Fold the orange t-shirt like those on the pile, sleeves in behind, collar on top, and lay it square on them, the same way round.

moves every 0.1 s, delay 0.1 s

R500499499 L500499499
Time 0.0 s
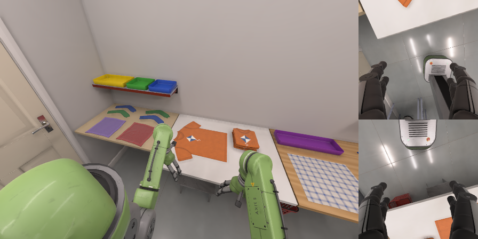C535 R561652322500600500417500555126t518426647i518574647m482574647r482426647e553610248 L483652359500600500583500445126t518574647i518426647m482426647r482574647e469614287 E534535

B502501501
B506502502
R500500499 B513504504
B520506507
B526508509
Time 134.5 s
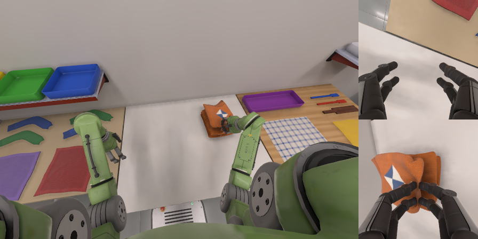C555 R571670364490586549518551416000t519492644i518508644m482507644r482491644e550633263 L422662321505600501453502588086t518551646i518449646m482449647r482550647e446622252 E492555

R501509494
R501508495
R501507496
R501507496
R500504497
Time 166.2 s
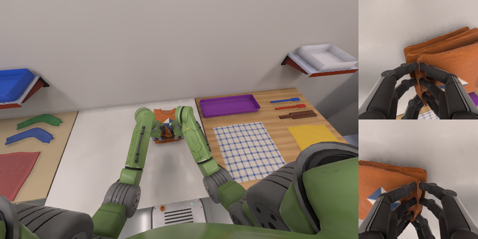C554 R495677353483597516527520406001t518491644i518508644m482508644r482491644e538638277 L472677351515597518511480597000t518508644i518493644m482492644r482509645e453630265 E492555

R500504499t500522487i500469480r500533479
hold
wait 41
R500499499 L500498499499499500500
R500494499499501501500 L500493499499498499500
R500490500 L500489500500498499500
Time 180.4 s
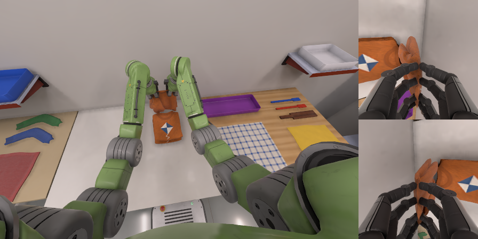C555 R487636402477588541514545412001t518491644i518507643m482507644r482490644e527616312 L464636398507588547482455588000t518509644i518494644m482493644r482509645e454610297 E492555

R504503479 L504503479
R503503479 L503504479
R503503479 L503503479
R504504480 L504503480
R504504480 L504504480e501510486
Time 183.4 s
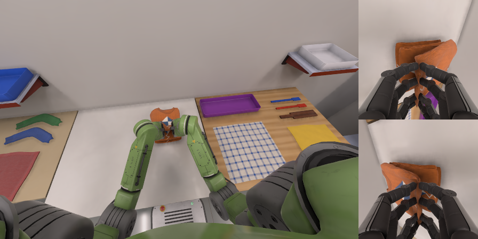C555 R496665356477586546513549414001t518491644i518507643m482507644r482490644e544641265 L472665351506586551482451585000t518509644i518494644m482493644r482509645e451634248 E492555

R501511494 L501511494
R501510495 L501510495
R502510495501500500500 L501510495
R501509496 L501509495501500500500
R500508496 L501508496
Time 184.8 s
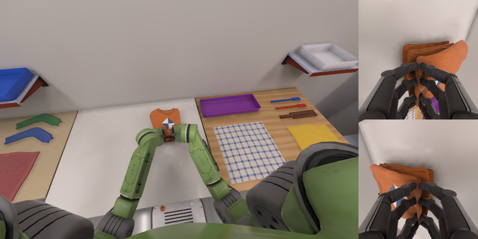C554 R496673352476585547513551415001t518490644i518507643m482507644r482490644e547643259 L473673348506585552482449584000t518509644i518494644m482493644r482509645e450636242 E492555

hold
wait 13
R501501498 L500501499500499500500
R501502497501501499500 L501502498
R501502497 L501502498
Ri500470481r500532479 L500501498m500532479r500466478
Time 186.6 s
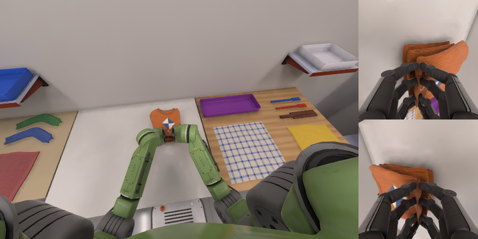C555 R496674352477585547513551415001t518490644i518507643m482507644r482490644e548643258 L473674348506585552482449584000t518509644i518494644m482493644r482509645e450636242 E492555

R500500498t500516492i500478488m500477487r500525486 Lt500484492i500522487m500523487r500474486
Rt500504499i500494498m500494498r500508497 L500500499t500497498i500505497m500506497r500492496
Rt500495502i500507503m500507503r500495502 Lt500506502i500492502m500493502r500505501
Rt500494502i500509503m500509503r500493502 Lt500507502i500489503m500490502r500507501
Rt500494502i500510503m500509502r500493502 Lt500508503i500489504m500490503r500508502
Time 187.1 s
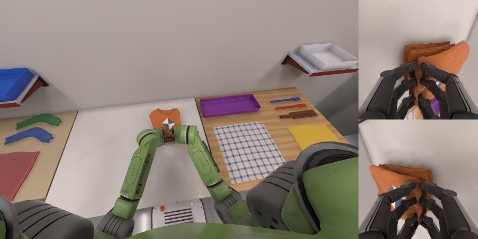C554 R496674352477585548513551415007t518488646i518510645m482511646r482489645e548643258 L473674348506585552482449584005t519512645i518491644m482490645r482511645e450636242 E492555

Rt500496501i500506501r500495501 Lt500504501i500494501m500494501
Rt500496500i500504500m500504500r500496500 L500499498t500503500i500496500m500496500r500504500
R500498498t500498500i500501500m500502500r500498500 L500498498i500498500m500498500r500502500
R500498497t500496500i500504500m500504500r500495500 L500498497t500505500i500496500m500496500r500504500
R501498497t500498500i500502500m500502500r500498500 L501498497t500503500i500498500m500498500r500503500
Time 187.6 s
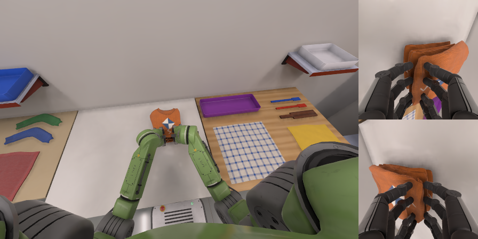C554 R496674351477585548513551415021t518481647i518518647m482519647r482482647e548643258 L473674347506585552482449584021t519518647i518481647m482481647r482519646e450636242 E492555

R501498496t500494500i500506500m500506500r500494500 L501498496t500506500i500494500m500494500r500506500
R501497495 L501497495t500504500
R501497493 L501497493
R502497491 L500497491
R502497490499500500500 L500497489
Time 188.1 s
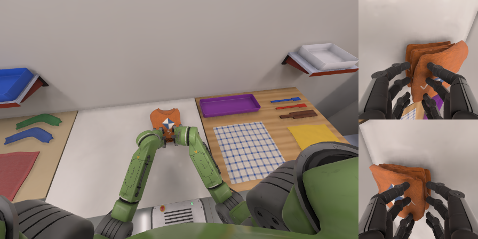C555 R497673349477585548513551415034t518475647i518524647m482525647r482475647e549643256 L473673345506585552482449584034t519525647i518475647m482475647r482525647e449636240 E492555

R503495489498499500500 L500496488499500500500
R504493489497499499500 L499494488497500500500
R506491490496499499500 L498490489495501500500
R508487492495499499500 L494486490494501500500
R512483494493499498500 L491483490493501499500
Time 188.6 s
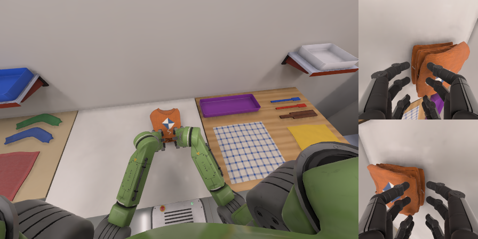C554 R499670344477587543514547413034t518475647i518525647m482525647r482475647e550642255 L473670339506587548482454587034t519525647i518475647m482475647r482525647e448634237 E492555

R515479496492499498500 L487480491492501499500
R517477498491499498500 L484477492491501499500
R518477500491499498500 L482477494491501499500
R518478502493499498500 L482479495493501499500
R512486502 L488486497496501500500
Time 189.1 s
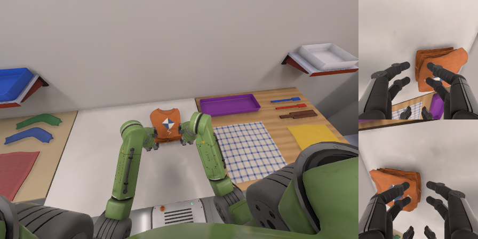C554 R508659343479593530517533407034t518475647i518525647m482525647r482475647e546639261 L465659335509593535483467593034t519525647i518475647m482475647r482525647e450630242 E492555

R504495500498500499500
hold
hold
R499499502t500498500i500502500m500502500r500498500 L501499503499500500500t500503500i500498500m500498500r500503500
R497499506499501500500t500493500i500508500m500508500r500492500 L502499507498500500500t500508500i500492500m500492500r500508500
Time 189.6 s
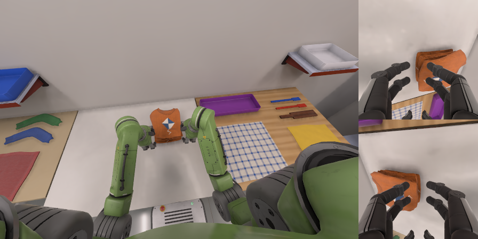C554 R509657343480594527518531406034t518475647i518525647m482525647r482475647e545637264 L463657335509594533484469594034t519525647i518475647m482475647r482525647e450628244 E492555

R496499509498501499500t500487500i500513500m500513500r500487500 L503500511497499500500t500513500i500487500m500487500r500513500
R495500510497501499500t500484500i500517500m500516500r500484500 L503500513497499499500t500516500i500483500m500483500r500516500
R495500511497501500500t500485500i500516500m500516500r500484500 L503500513497500499500t500515500i500484500m500484500r500516500
R494499512497501500500 L503499513497500500500
R494499512497501499500 L503499514497500500500
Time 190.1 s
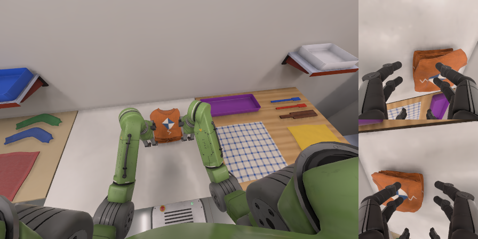C555 R507657348481596523516526405073t518455647i518544647m482544647r482456647e543635270 L464657341510596527483475595074t519545647i518455647m482455647r482544647e451626252 E492555

R494500513497501499500 L504499515497500499500
R494500514497501499500 L503500516497500499500
R493500515496501500500 L503500517497500500500
R493500515496501500500 L503500517496500500500
R493500514496501499500 L504500517496500499500
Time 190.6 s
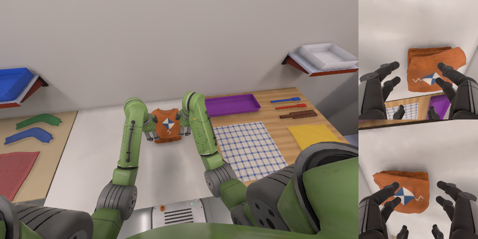C555 R503657356483597517515519403079t518453647i518547647m482548647r482453647e539632281 L466657350510597521483481597079t519548647i518452647m482452647r482548647e452623263 E492555

R493500514497501499500 L503500517497500499500
R493500515497501499500t500497500i500503500m500503500r500497500 L503500517497500499500t500502500i500497500m500498500r500502500
R494501515496501499500 L503501516496500500500
R494501514496500499500i500503500 L502502516496500500500t500503500m500497500r500503500
R494503513496499499500t500498500i500503500m500502500r500498500 L502502515496500500500t500503500i500498500m500497500r500503500
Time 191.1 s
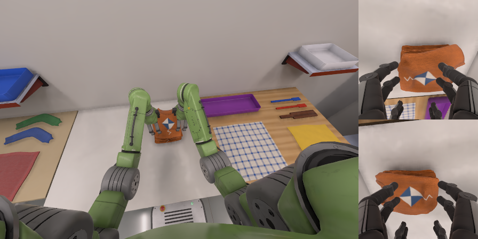C555 R500658364486599509514511402083t518450647i518550647m482550647r482450647e535628291 L467658359511599513483489598083t519549647i518450647m482451647r482549647e453619276 E492555

R494504513496499499500t500497500m500503500r500497500 L502504514496500500500i500498500
R495504512497500499500i500503500r500497500 L502504513496501500500t500503500i500497500m500497500r500503500
R495504511497500499500t500498500m500503500 L502505512497501500500t500502500
R495504510497499500500t500497500i500503500m500503500r500497500 L502504511497500500500t500503500i500497500m500497500r500503500
R496504509497499500500 L501504510497500500500
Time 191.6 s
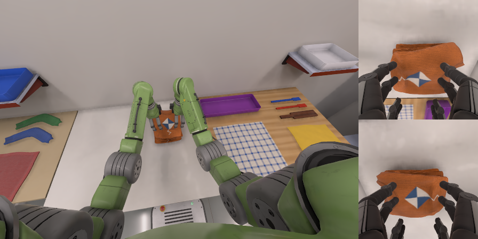C555 R497660371488599502515504401090t518447647i518553647m482553647r482447647e531623300 L468661366511599505483497599090t519553647i518447647m482447647r482553647e454615286 E492555

R497504508498500499500t500498499i500502499m500502499r500497499 L501504509498500500500t500502500i500497500m500497500r500503500
R497503507498500499500 L501503507498500500500
Ri500501500r500499500 L501501503
Rm500501500
R500499498
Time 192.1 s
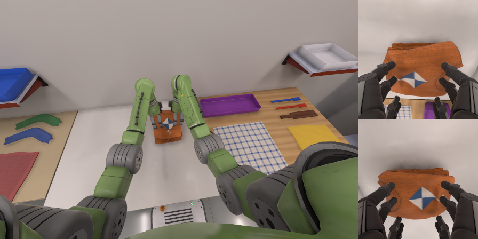C555 R495662374489599498516500401095t518445646i518556647m482555646r482444646e529620305 L469663370512599501483501599095t519556647i518444647m482444647r482556647e455612292 E492555

hold
L500500499
R500502500 L500502499
R500504500 L500504500
R501505499 L500505499
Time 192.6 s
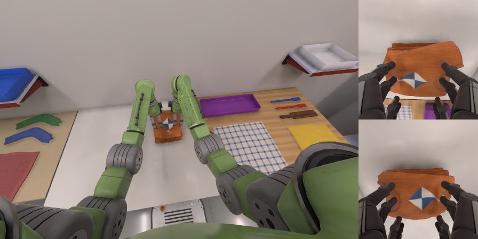C555 R495663374488599498516500401095t518445646i518556647m482556646r482444647e529620306 L469663370511599501483501599095t519556647i518444647m482444647r482556647e455612293 E492555

R501505499 L500505499
R500505498 L500505498
R500505498 L500505499
R500505499 L500505499
R500505499 L500505499
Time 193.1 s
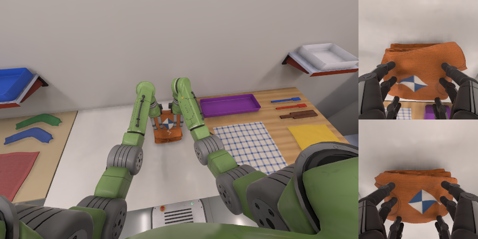C555 R495666374488599498516500401095t518445646i518556647m482556646r482444647e529622305 L469666370512599501483501599095t519556647i518444647m482444647r482556647e455614293 E492555

R500505499 L500505499
R500505499 L500505499
R501505499 L500505499
R501505499 L500505498
R500505499 L500505498
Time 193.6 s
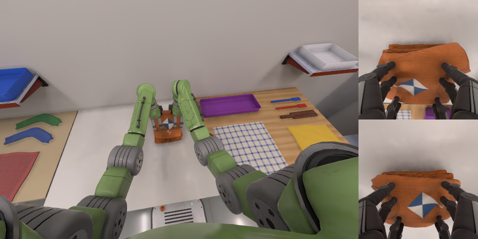C555 R495669374488599498516500401095t518445646i518556647m482556646r482444647e530623305 L469669370512599501483501599095t519556647i518444647m482444647r482556647e455615292 E492555

R500505499 L500506499
R500505499 L500506499
R500505499 L500505499
R500505498 L500504499
R500504498 L500504499
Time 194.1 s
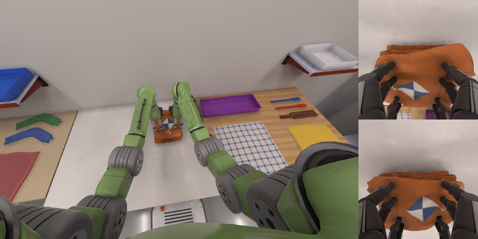C555 R495672374488599498516500401095t518445646i518556647m482556646r482444647e530624304 L469672370512599501484500599095t519556647i518444647m482444647r482556647e455616292 E492555

R501503499 L500505498
R501503500 L500505498i500500499
R500503499 L500504499m500500499
R500503499t500499501 L500504499t500501499
Li500499500
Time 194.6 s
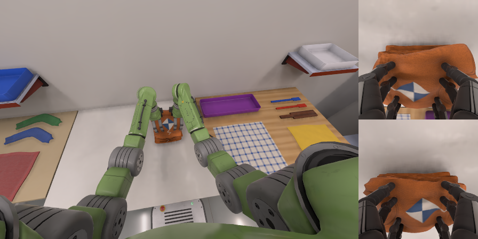C555 R495674375488599498516500401095t518444646i518556647m482556646r482444647e530624305 L469674371512599502483500599095t519555647i518444646m482444646r482556647e455617292 E492555

R500500500 L500500500500500500500
hold
R500500499 Lr500500499
hold
Lt500500501m500500501r500501500
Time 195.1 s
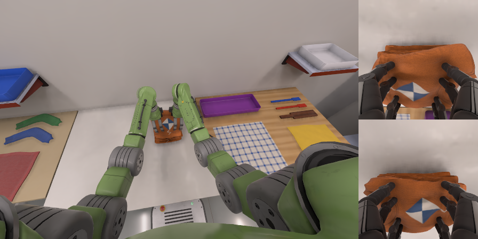C555 R495674375488599498516500401096t518444647i518556647m482556646r482444647e530624304 L469674371512599502483500599097t519556646i518443646m482444646r482555646e455617293 E492555

Rr500500499
Rt500500499 Li500501501
Lr500501500
R500499499m500499500 L500499498
R500497499 L500497498r500502500
R500494499r500500501 L500495499i500501500m500501500
R500492499 L500493499
R500490499 L500491499
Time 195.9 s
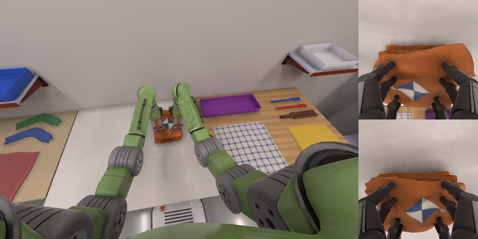C555 R495673374488599498516500401096t518444646i518556647m482556646r482444646e530624304 L469672370512599502483500599096t519556647i518444647m482444647r482556646e455616292 E492555

R500488499m500501500 L500489498
R500487499 L500487499r500499500
R500486499 L501486499i500499500
R500487499 L500486499
R501487499 L500487499
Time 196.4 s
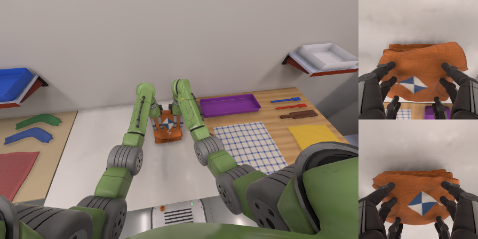C555 R495667374488599498516500401096t518444646i518556647m482556646r482444647e530622305 L469667370512599502483500599096t519556647i518445647m482444647r482556646e455614292 E492555

R501489499 L500489499
R500492499 L500492499
R500495499 L500495499
hold
hold
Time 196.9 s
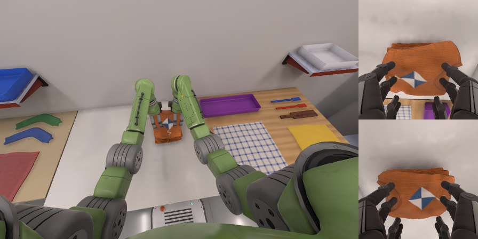C555 R495663374488599498516500401096t518444646i518556647m482556646r482444647e529620306 L468662370512599502483500599096t519556647i518444647m482444647r482556646e455612293 E492555

R502493497501500500500t500499500i500501500m500501500r500499500 L499493496501500500500t500501500i500499500m500498500r500501500
R504486495502500500500t500493500i500507500m500506500r500493500 L498487494502500500500t500507500i500493500m500493500r500507500
R505481494503500501500t500491500i500510500m500509500r500491500 L496483491502500500500t500509500i500491500m500490500r500509500
R507480493 L496481490502500500500
R508479491502500501500 L495480489503500500500
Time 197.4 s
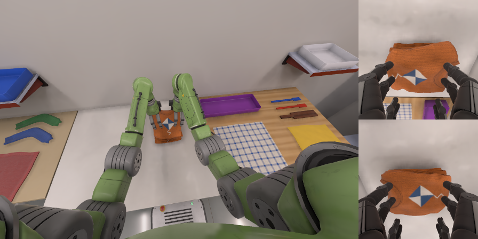C555 R497658373488599501516503401108t518438646i518562647m482562647r482438647e530620304 L468658369512599504483498599108t519562647i518438647m482438647r482562647e454611290 E492555

R508480490503501501500t500500501i500499500m500499500r500500499 L494481488503500501500t500500499i500500499m500500499r500501500
R510481489504501500500t500499501i500501500m500501500r500499500 L493482486503500501500t500501500i500498500m500499500r500501500
R512482487504500500500t500499500m500502500r500498500 L493482483504500500500t500502500i500498500r500502500
R513483485504500501500t500498500i500503500m500503500r500497500 L492483481504500500500t500502500i500497500m500498500r500502500
R514483483504501501500t500498500m500503500r500498500 L492483479504499501500t500502500i500498500m500498500r500502500
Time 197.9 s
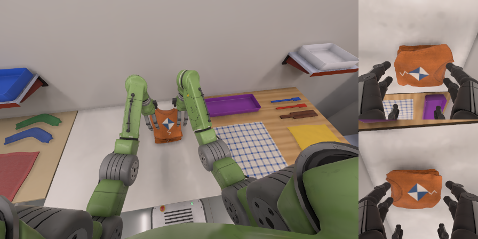C555 R501648368487599507515509402116t518434647i518566647m482566647r482434647e533619298 L464648362511599511483491598116t519566647i518434647m482434647r482566646e453611282 E492555

R514484481504501501500t500497500i500502500r500498500 L491484477505499501500t500502500i500498500m500498500r500502500
R515484479504500501500i500502500m500502500r500498500 L491485475505499500500t500502500m500498500
R516485478504500501500t500498500i500502500m500502500r500498500 L490486474504500500500t500502500i500498500m500498500r500502500
R517486477505501501500t500498500i500502500m500502500r500498500 L490486473504500501500m500498500r500502500
R517488476505501501500i500502500r500498500 L490488472504499501500t500502500i500498500m500498500r500502500
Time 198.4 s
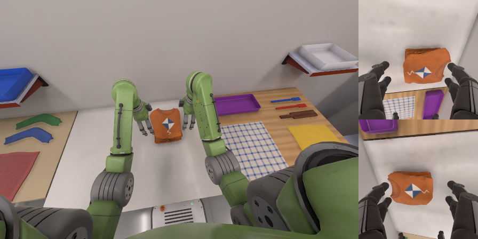C555 R509639359484597516514518403123t518430647i518570647m482570646r482431646e539619287 L459640351510597520482482597123t519570647i518431647m482431647r482569646e451612269 E492555

R517490476504501500500t500498500i500502500m500502500r500498500 L490490471504499500500i500498500m500498500r500502500e498507473
R517492476503500500500 L490491471504499500500t500502500e498508474
R517493476503500501500t500498500i500502500m500502500r500498500 L491493472504500500500t500502500i500498500m500498500r500502500
R516494477503501501500i500501500 L491495474503500501500
R515496478503501500500t500499500i500501500m500501500 L492496475502500501500t500501500i500499500
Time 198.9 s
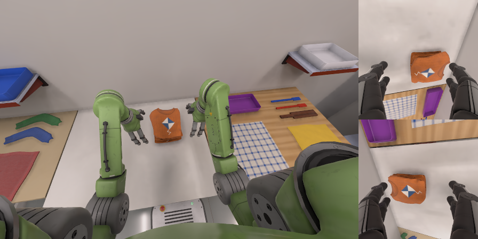C554 R518633347483596524512526404126t518427647i518573647m482573646r482427646e544620273 L454634337509595529481474595126t519573646i518427646m482427646r482573646e450615254 E492555

R513498480503500500500 L492497477502499500500
R511499483502500500500 L493498480502499500500
R507500489501500500500 L496499488
L499500495
hold
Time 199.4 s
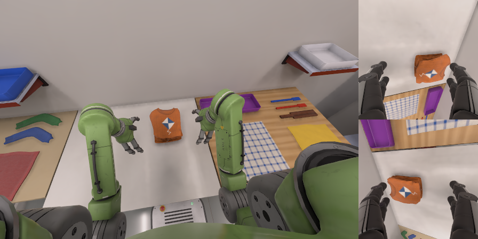C554 R524632339482594529511531406126t518426647i518574646m482574646r482426646e547622263 L451632327508594533480469593126t519574646i518426646m482426646r482574646e450617243 E492555

hold
hold
R500499499
hold
hold
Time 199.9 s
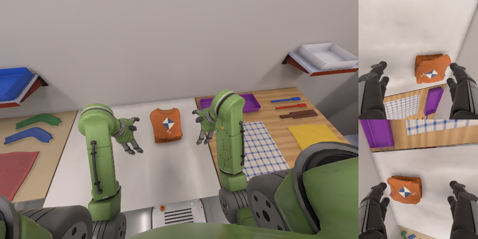C555 R525632339482594528511531405126t518426647i518574647m482574646r482426646e547622262 L451632327508594532480470593126t519574646i518426646m482426646r482574646e450617243 E492555

hold
hold
hold
hold
hold
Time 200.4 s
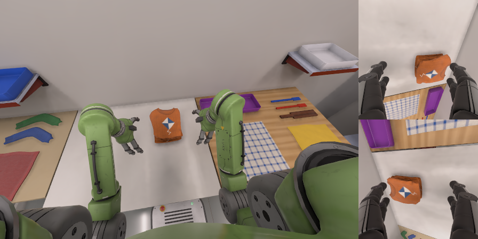C554 R524632339482594528511531405126t518426647i518574647m482574646r482426646e547622263 L451632327508594532480470593126t519574646i518426646m482426646r482574646e450617243 E492555

hold
hold
hold
hold
hold
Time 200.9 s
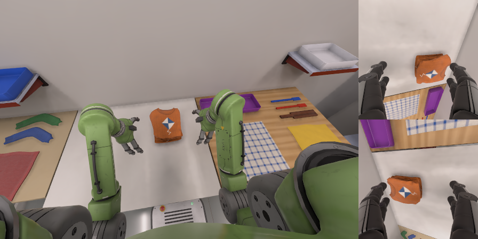C554 R524632339482594529511531405126t518426647i518574647m482574646r482426646e547622263 L451632327508594532480470593126t519574646i518426646m482426646r482574646e450617243 E492555

done
